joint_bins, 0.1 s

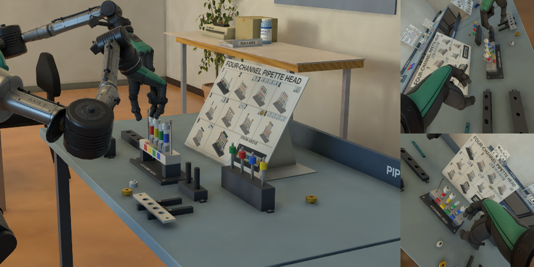R joints 70 41 -51 118 52 -91 44, 502 -88 181, 1 -1 -100, 96 30 0, 33, tips 15 22 124, 24 70 126, 6 70 126, -10 40 66, -22 39 59. L joints 93 52 -68 84 102 -75 -29, 579 206 221, 0 0 -100, -51 86 0, 33, tips 15 -23 125, 23 -71 125, 6 -71 126, -10 -40 66, -21 -39 60. Torso joints 231. Base. Camera -67 -1651 548, 41 88 -24, 91 -42 0

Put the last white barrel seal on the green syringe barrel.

117 139 127 139 124 138 127 89 128 128 128 128 128 128 128 128 128 128 128 128 128 128 128 128 128 128 128 128 128 128 90 128 128 128 128 128 128 128 128 128 128 128 128 128 128 128 128 128 128 128
